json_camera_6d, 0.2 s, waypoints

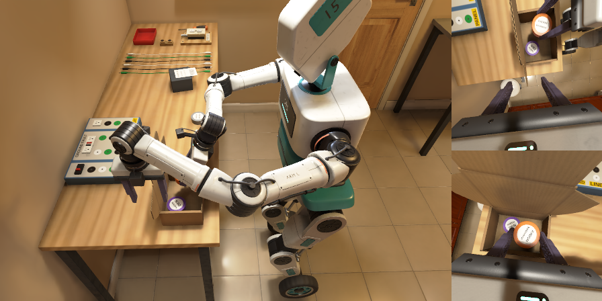R -146 84 1110, -42 63 65, -2 -72 69, 68. L -224 137 917, 1 65 76, 100 -2 1, 79. Base. Camera 990, -1 -69 -73
{"right": {"position": [-0.146, 0.084, 1.110], "rotation": [-0.907, -0.279, -0.315, -0.018, -0.723, 0.691], "gripper": 0.068}, "left": {"position": [-0.224, 0.137, 0.917], "rotation": [-0.022, -0.763, 0.646, 1.000, -0.022, 0.008], "gripper": 0.079}, "base": [0.000, 0.000, 0.000]}

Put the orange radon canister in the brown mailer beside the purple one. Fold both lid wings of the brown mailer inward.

{"right": {"position": [-0.143, 0.097, 1.126], "rotation": [-0.907, -0.280, -0.315, -0.017, -0.723, 0.691], "gripper": 0.058}, "left": {"position": [-0.223, 0.137, 0.917], "rotation": [-0.023, -0.763, 0.646, 1.000, -0.023, 0.009], "gripper": 0.079}, "base": [0.000, 0.000, 0.000]}
